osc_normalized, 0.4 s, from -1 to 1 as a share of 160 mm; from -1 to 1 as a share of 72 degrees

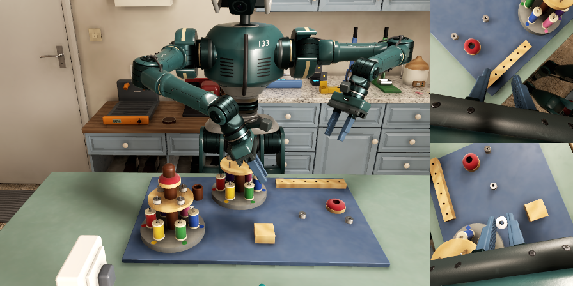R 559 31 144, 7 50 -86, 99 -14 1, 20. L 384 264 190, 27 -39 -88, -82 -57 0, 38. Base. Camera 1435 -66 643, -91 -3 -42, -3 100 -1

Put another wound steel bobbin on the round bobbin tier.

[-0.322, -0.368, 0.140, -0.002, 0.003, 0.083, 1.00, 0.000, 0.000, 0.000, 0.000, 0.000, 0.000, 0.30, 0.000, 0.000, 0.000]
